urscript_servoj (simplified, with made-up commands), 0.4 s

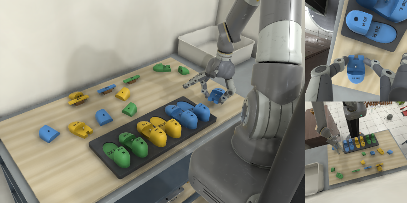R joints 48 34 8 113 -14 43 -65, 431 -301 73, -2 8 -100, 96 27 0, 42, tips 0 -34 175, 30 126 156, 0 32 177, -30 126 155. Torso joints 769. Base. Camera -168 576 781, 60 -54 -59, -64 -76 3
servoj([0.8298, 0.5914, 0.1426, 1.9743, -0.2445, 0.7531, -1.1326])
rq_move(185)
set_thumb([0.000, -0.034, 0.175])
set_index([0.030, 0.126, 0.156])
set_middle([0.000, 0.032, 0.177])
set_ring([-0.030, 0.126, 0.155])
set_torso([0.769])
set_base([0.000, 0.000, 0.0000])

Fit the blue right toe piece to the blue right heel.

servoj([0.8350, 0.4839, 0.3046, 2.0323, -0.4275, 0.8666, -1.6137])
rq_move(209)
set_thumb([0.000, 0.003, 0.161])
set_index([0.030, 0.125, 0.156])
set_middle([0.000, -0.021, 0.150])
set_base([0.000, 0.000, 0.0005])
